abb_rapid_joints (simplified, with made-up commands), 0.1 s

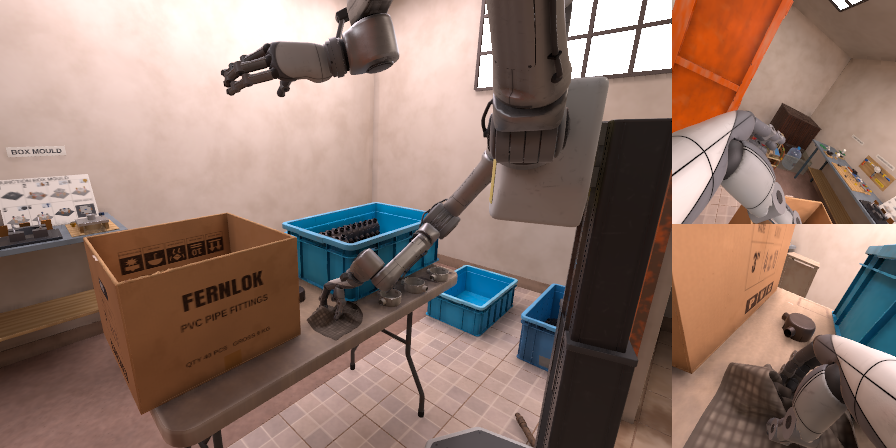R joints 35 13 -79 76 -4 -68 116, 584 44 25, 9 24 -97, 93 -36 0, 41, tips 13 19 134, 26 77 135, 7 77 135, -11 43 71. L joints -3 127 28 133 -125 76 -11, 538 379 706, 92 -14 -37, -19 -98 -8, 104, tips 9 10 133, 25 -112 135, 7 -113 135, -11 -113 131. Torso joints 863. Base. Camera 60 908 612, 48 -84 -26, -87 -50 -1
T_ROB_R: MoveAbsJ [35.2,13.0,-78.9,76.2,-4.1,-67.6,116.1], v10, fine, tool0;
T_ROB_R: g_MoveTo 41.4;
T_ROB_R: Set_thumb [13.5,19.5,133.9];
T_ROB_R: Set_index [25.6,76.7,135.4];
T_ROB_R: Set_middle [6.7,77.5,135.3];
T_ROB_R: Set_ring [-11.1,43.2,71.0];
T_ROB_L: MoveAbsJ [-2.6,127.1,28.3,132.7,-124.5,76.4,-11.4], v10, fine, tool0;
T_ROB_L: g_MoveTo 103.7;
T_ROB_L: Set_thumb [8.8,9.9,133.1];
T_ROB_L: Set_index [24.9,-112.5,134.8];
T_ROB_L: Set_middle [6.5,-112.5,135.3];
T_ROB_L: Set_ring [-11.3,-113.1,131.3];
Set_torso [863.3];
Set_base [0.0,0.0,0.0];

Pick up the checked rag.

T_ROB_R: MoveAbsJ [35.1,13.0,-78.9,76.1,-4.3,-67.6,116.2], v10, fine, tool0;
T_ROB_R: g_MoveTo 33.5;
T_ROB_R: Set_thumb [14.5,23.5,133.9];
T_ROB_R: Set_index [25.6,71.7,135.4];
T_ROB_R: Set_middle [6.7,72.5,135.3];
T_ROB_R: Set_ring [-11.2,43.2,71.1];
